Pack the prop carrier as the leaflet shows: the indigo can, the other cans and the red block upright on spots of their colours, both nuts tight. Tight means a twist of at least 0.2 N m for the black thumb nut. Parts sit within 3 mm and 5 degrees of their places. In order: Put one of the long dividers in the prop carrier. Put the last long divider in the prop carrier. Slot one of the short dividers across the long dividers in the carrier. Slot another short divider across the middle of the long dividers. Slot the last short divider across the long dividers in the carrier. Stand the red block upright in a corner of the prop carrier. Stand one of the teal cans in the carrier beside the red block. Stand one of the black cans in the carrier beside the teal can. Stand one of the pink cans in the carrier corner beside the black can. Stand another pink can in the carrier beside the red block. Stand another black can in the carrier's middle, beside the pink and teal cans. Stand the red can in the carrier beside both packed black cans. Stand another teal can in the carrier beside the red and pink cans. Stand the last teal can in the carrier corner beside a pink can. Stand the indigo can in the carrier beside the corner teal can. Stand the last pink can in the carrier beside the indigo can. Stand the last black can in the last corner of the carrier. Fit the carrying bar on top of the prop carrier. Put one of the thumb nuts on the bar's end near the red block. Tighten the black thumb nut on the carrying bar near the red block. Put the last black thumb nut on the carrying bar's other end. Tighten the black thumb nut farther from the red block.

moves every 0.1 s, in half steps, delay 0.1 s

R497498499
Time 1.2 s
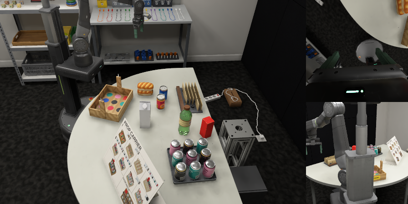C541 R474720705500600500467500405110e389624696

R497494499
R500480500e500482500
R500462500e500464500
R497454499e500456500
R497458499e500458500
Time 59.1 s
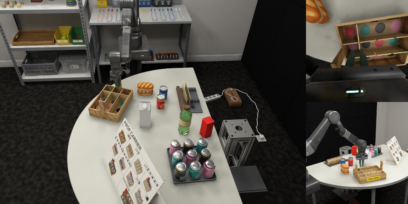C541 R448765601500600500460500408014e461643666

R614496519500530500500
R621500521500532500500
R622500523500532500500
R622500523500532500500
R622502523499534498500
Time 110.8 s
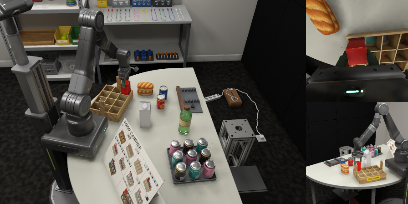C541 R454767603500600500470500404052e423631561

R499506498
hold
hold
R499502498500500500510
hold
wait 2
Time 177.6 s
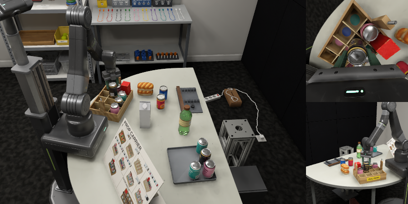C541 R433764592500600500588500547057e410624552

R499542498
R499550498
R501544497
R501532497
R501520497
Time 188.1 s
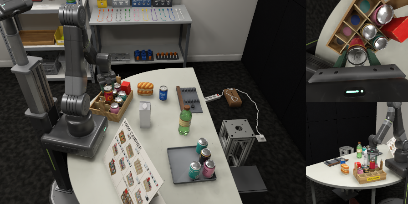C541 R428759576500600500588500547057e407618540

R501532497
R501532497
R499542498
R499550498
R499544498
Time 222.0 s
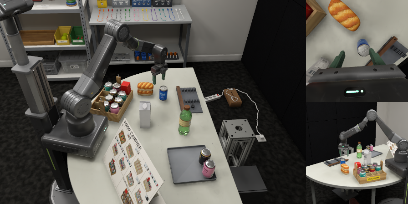C541 R516760606500600499575501566073e455648561

R537512497
R515502499
R504498499
hold
R497500499500502500500
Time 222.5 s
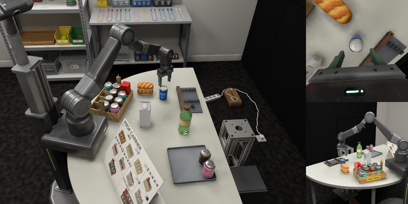C541 R522762606500600500575500566076e459651561

hold
R497498499
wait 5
R496498500
hold
hold
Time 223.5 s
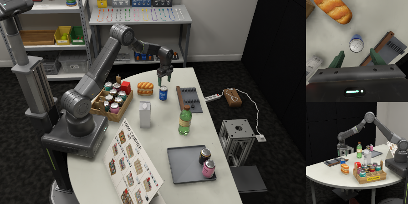C541 R521762606500600500575500566076e458651562

hold
R497508499
R495520498
R495538498
R496550500
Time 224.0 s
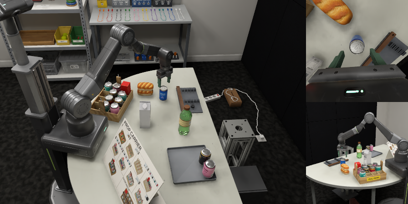C541 R521768606500600500576500566076e459653563

R497554497
R497548497
R499534498
R497522499502500499474
R497510499
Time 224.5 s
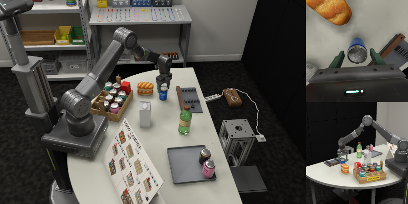C541 R520778606500600500575500566076e462659566

R497504499
hold
hold
R499498498
hold
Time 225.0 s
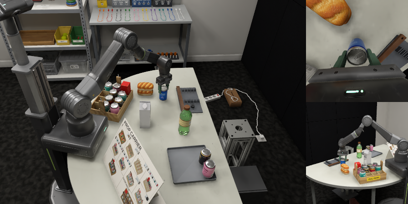C541 R520779606500600500575500566058e462659566

hold
R499498498500500500490
hold
hold
R497484499
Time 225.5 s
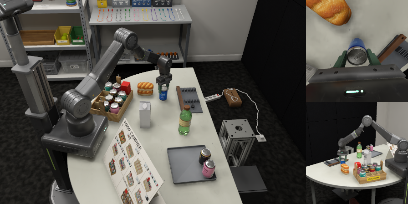C541 R520779606500600500576500566058e463659566

R497466499
R496436500
R490410497
R475390496
R457384495500502500500
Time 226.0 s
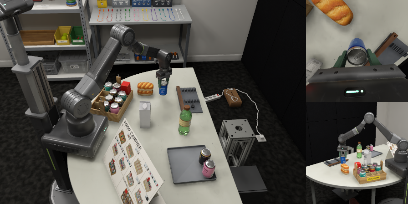C541 R517758605500600500576500565058e456648561

R433390493500504500500
R414406492500506500500
R396426490498506501500
R384444488498506501500
R375460487500508500500
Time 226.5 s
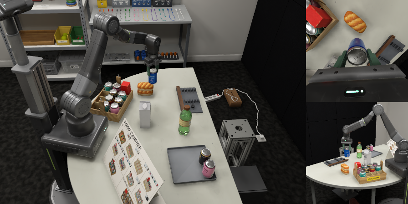C541 R494738603501600500579500562058e437629550

R373472486501508502500
R371482486501508502500
R371490486498508501500
R371494486498508501500
R371496486501508502500
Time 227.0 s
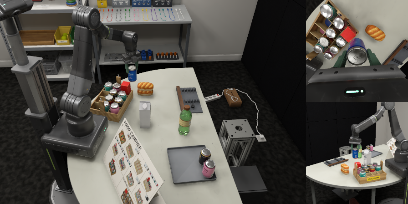C541 R460734600501600499583500555058e417619540

R373500486501508502500
R373504486501508502500
R375516487501508502500
R384528488500506500500
R410544489500506500500
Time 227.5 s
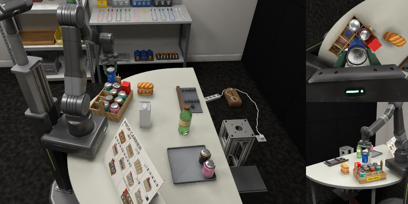C541 R424738596501600500587499549058e404615533

R439552491
R468546495499502503500
R487534499
R497518499
hold
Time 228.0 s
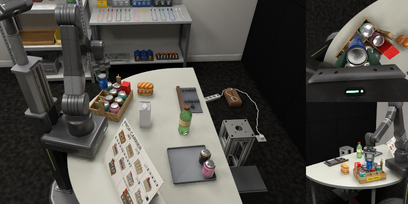C541 R417748596500600499588500547058e401617540

hold
hold
hold
hold
R503498497
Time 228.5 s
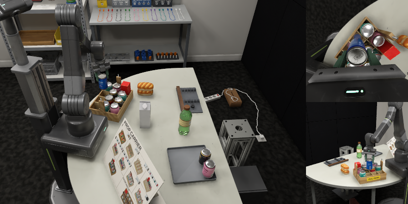C541 R417748596500600499588500547058e401617540

hold
hold
R502498499
hold
R499500498
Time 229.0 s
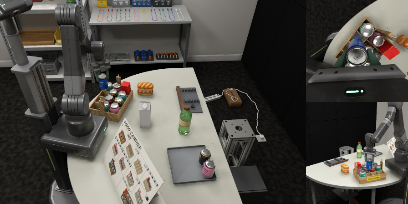C541 R418748596500600499588500547058e401617540

R500510500
R501522502
R501540502
R500552500
R499548498
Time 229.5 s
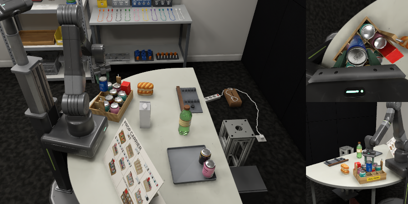C541 R417758597500600499588500547058e401621548

R500538496
R500532496
R501532497
R502542499
R501550497
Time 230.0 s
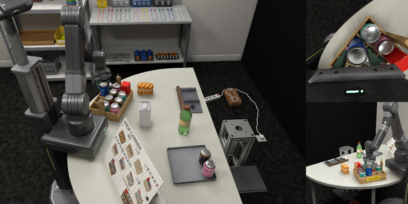C541 R417768596500600499588500547058e401627558

R501544497
R501530497
R501520497
R499514498
R499508498
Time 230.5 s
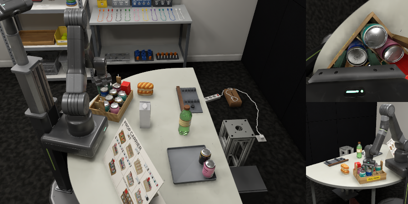C541 R417777596500600499588500547058e401632565

hold
hold
R501498497
hold
hold
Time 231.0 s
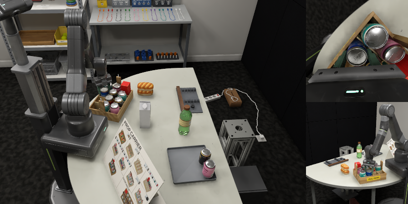C541 R417777596500600500588500547058e401632565

hold
R500500500500500500510
R500500500500500500507
hold
hold
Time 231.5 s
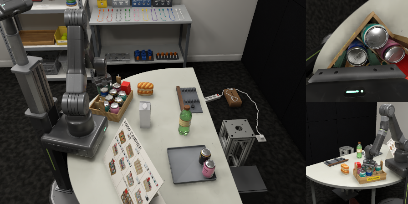C541 R417777596500600499588500547062e401632565

R501500497
hold
R501498497
hold
hold
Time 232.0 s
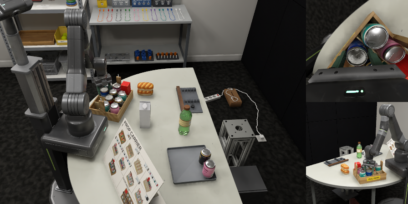C541 R417777596500600499588500547065e401632565

R501486497
R501470497
R503444497
R506420493
R520408480
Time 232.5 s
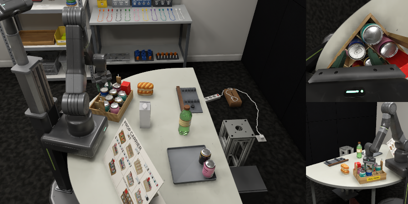C541 R418763595500600500588500547065e401625555

R539410462
R560422443
R575438427500500500503
R587454418
R592466414
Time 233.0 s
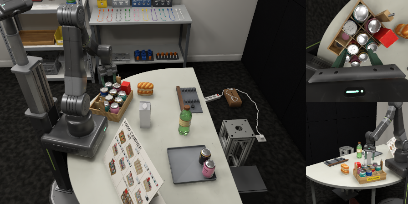C541 R437745578500600500588500547065e408614530

R593476412
R594484409499502498500
R596488408
R596492408
R596496408
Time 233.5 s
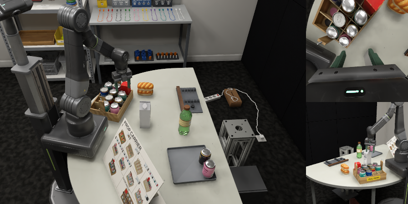C541 R460741556500600501589500547068e414612518

R596498408
R596498408497502499503
R597496410
R597496410
R596498408
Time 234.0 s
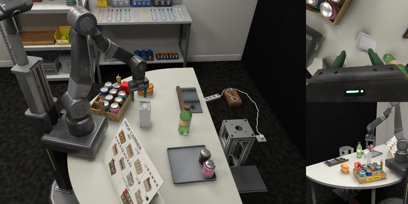C541 R488740530499600501589500546071e426613514

R594498409
R594498409
R596496408
R596496408
R597498410499502498503
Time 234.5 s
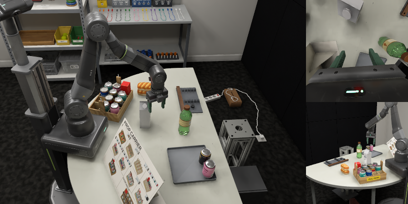C541 R511739508499600501589500546071e442618508

R597498410
R594498409
R594498409
R595498411
R595498411
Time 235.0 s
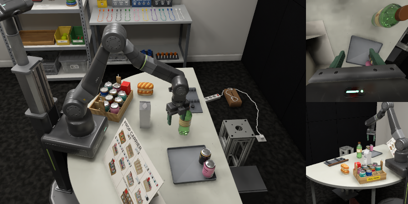C541 R537738484500600501589500545074e462628499

R592502410
R590508411
R591518412
R590526415
R583542420499502498500
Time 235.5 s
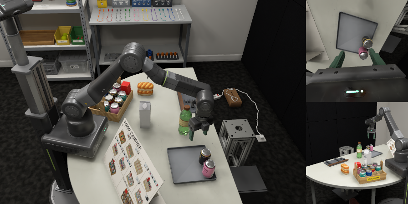C541 R563741460499600501589500545074e482647487

R572556430499502498503
R554570450
R535574468
R518560485
R505538496
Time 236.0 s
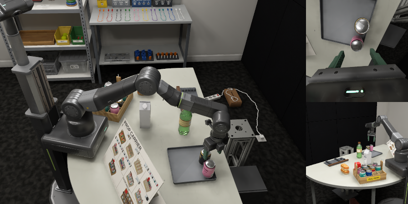C541 R576759447500600501590500544077e495668480

R500516500
hold
hold
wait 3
R495498504
hold
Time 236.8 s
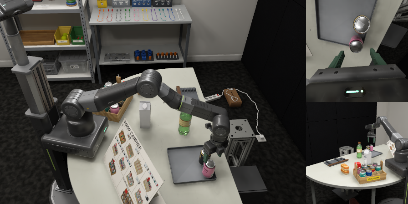C541 R576761447500600500590500544077e495668480

hold
hold
R497510499
R497522499
R497538499
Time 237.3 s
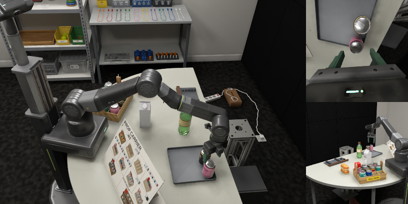C541 R576764447500600500590500544077e496669480

R496550500
R496556500
R498550501
R500534500
R498520501500500500474
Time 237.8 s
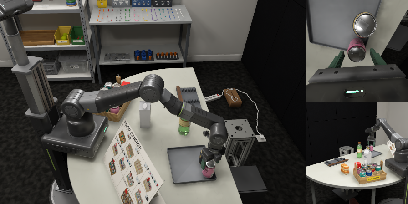C541 R576777447500600500590500544077e499676479

R498510501
hold
R498500501
hold
hold
hold
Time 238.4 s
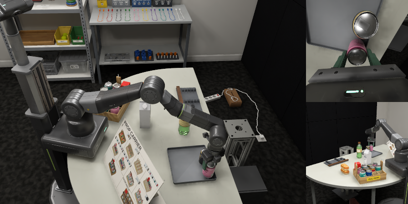C541 R576778447500600500590500544058e499677479

R498498501498500501490
hold
R498498501500500500500
hold
hold
R498484501
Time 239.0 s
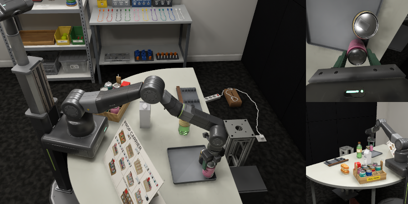C541 R576778447500600500590500544058e499677479

R498466501
R498436501
R496408501
R485386506
R473378512
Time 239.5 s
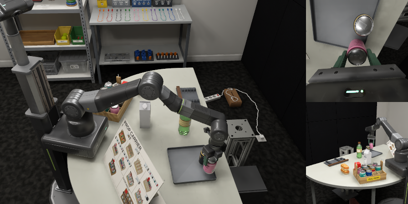C541 R574760447500600500590500544058e494666480

R452384525
R430396537
R412416546
R400436552
R391456556
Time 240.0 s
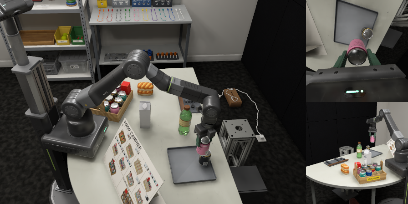C541 R555735457501600500590500544058e475639487

R387468557
R385482558501498502500
R384490561
R383496563
R383498563
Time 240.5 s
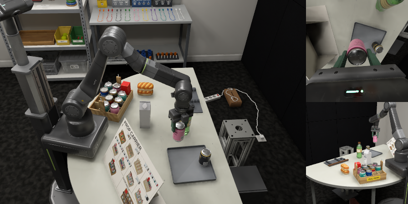C541 R524730474500600500589500545058e449621495

R385500564
R389500567
R390500571
R393500572
R394500576
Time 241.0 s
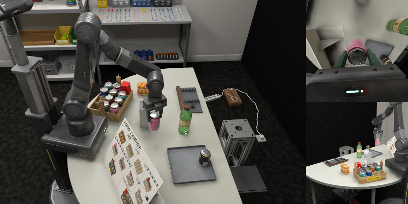C541 R497731490500600500589500545058e424612501

R397500579500498500500
R399500583
R402500586
R405500589
R408500590
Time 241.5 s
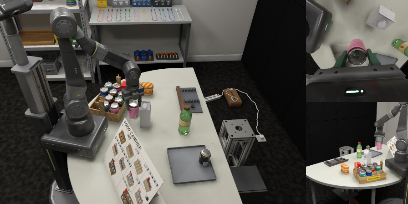C541 R470731513501600499589500546058e401609499

R411500593
R414500596503498503500
R418502599
R418500601
R419500603
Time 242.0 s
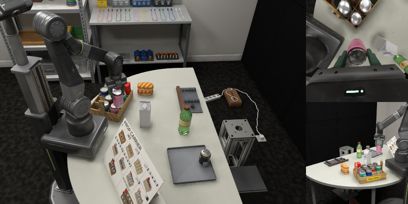C541 R446732538500600499589500547058e397609493

R419500603
R420502605
R420508605
R421520602501498502500
R426532594
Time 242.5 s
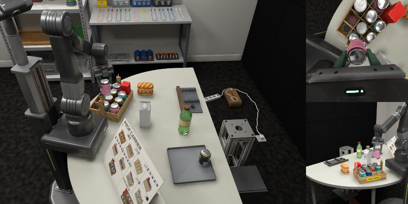C541 R422735568500600499588500547058e401610507

R443546575
R460554553
R479548529
R492534512
R499516503
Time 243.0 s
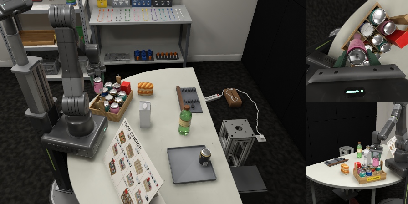C541 R412746580500600499588500547058e399613528

R500504500
hold
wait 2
R501498497
R503498497
R504500494
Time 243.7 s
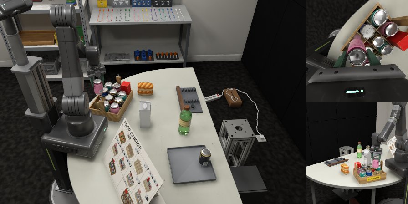C541 R412748581500600500588500547058e399614529

hold
hold
hold
R501508497
R501522497
R502540499
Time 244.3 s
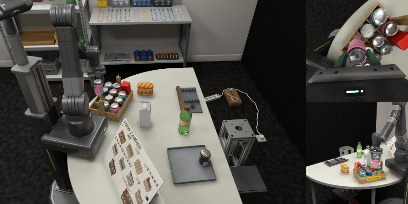C541 R412751580500600500588500547058e399614532

R500552500
R499548498
R501538497
R501532497
R501532497
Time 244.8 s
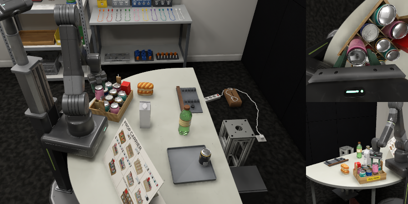C541 R412763581500600500588500547058e398620545

R501542497
R501550497
R501544497
R501532497
R501520497
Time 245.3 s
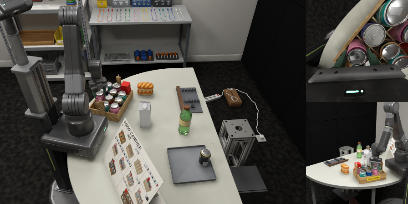C541 R412774580500600500588500547058e398627559

R501514497
hold
hold
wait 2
R501502497500500500510
R501502497500500500508
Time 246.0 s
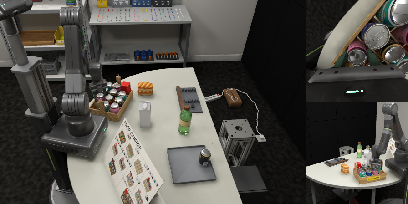C541 R413777580500600500588500547057e398629561

hold
hold
hold
hold
hold
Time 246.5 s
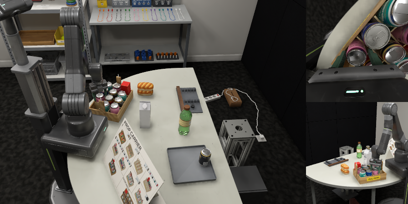C541 R413777580500600500588500547065e398629561

hold
R500486500
R499468498
R503442497
R506422493
R522412483
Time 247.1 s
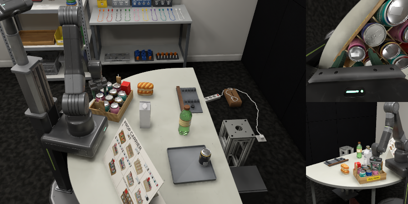C541 R413765580500600500588500547065e398621548

R540412470
R562422455
R581436442
R592450433500502500500
R599462429499502498503
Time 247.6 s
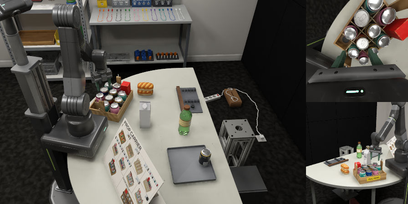C541 R428747570499600500588500547065e405612520

R602474425
R602484425
R605488426
R604492425
R604496425
